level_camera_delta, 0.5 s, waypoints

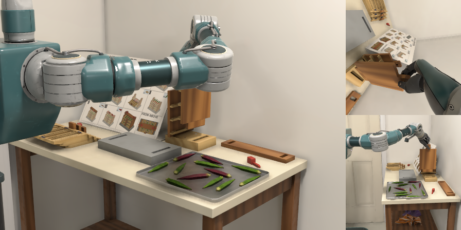R 85 288 1716, 41 76 51, -74 -5 67, 6, tips 17 41 125, 21 63 126, 3 62 125, -10 40 66, -22 39 59. Base. Camera 1342, 0 25 97, 100 0 0

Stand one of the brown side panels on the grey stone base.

R435487386520502514494t501526488i499487496m501490496r500500500l500500500 B500500500
